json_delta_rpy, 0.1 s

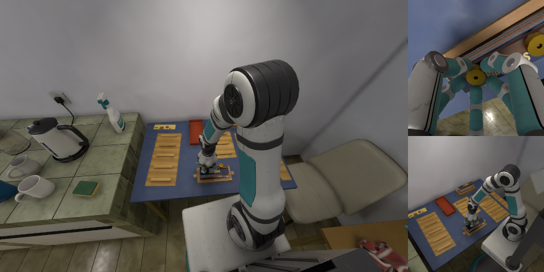R 399 51 85, 0 0 -100, -100 8 0, 29, tips 0 -23 147, 21 -7 146, 13 18 147, -13 18 146, -21 -7 147. Base. Camera 16 169 844, 62 -16 -77, -24 -97 0

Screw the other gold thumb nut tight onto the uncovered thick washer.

{}
